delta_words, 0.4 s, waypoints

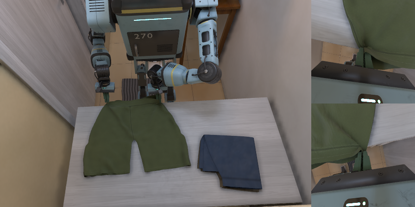R -344 1133 619, -6 90 -43, -100 -8 -4, 3. L -15 1131 611, 9 93 -35, -100 8 -5, 2. Base. Camera 1153, -3 89 46, 100 3 0

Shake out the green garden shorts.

R right 13 tipaway 0 open 1 L right 7 away 1 close 2 B500500500
